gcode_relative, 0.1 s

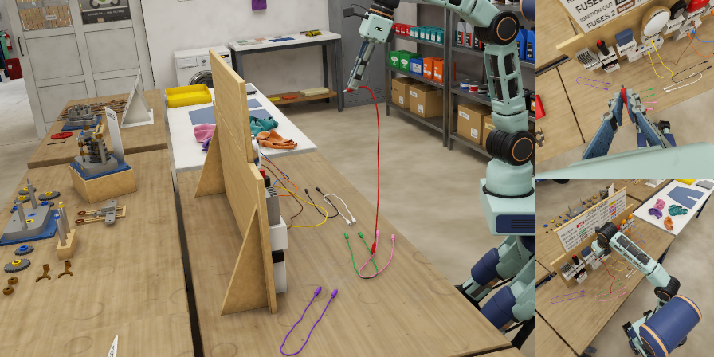R 476 206 548, 40 9 -91, 22 -97 0, 10. Base. Camera 365 1752 855, 22 -91 -34, -97 -20 -10

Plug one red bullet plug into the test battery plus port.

G91 G1 X-9.2 Y20.7 Z-0.1 A0.2 B-1.0 C1.0 S0.0
